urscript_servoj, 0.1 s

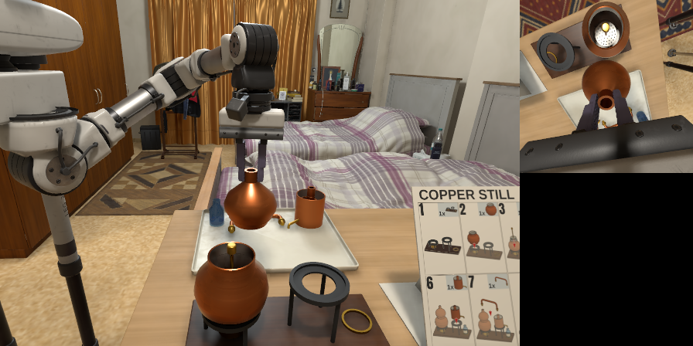R joints -60 114 69 112 60 99 32, 642 -24 279, 0 0 -100, -100 1 0, 24. Torso joints 634. Base. Camera 667 -556 477, -1 94 -34, 100 3 3
servoj([-1.0386, 1.9890, 1.2109, 1.9491, 1.0488, 1.7221, 0.5500])
rq_move(199)
set_torso([0.634])
set_base([0.000, 0.000, 0.0000])

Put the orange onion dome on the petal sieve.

servoj([-0.9236, 2.0175, 1.1589, 1.9076, 1.0055, 1.7705, 0.4421])
rq_move(254)
set_torso([0.632])
